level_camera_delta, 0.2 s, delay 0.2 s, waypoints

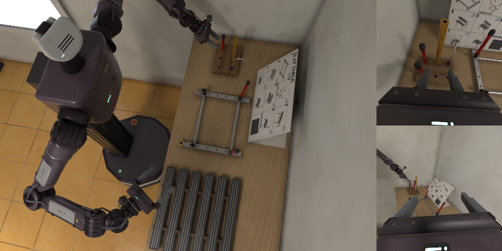R -172 1117 166, 72 7 69, 68 -30 -67, 110. L 59 1361 915, 68 72 -17, -19 -5 -98, 44. Base. Camera 1541, -6 95 32, 100 6 0

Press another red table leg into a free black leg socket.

R501501499 L499519543498501504500 B500500500
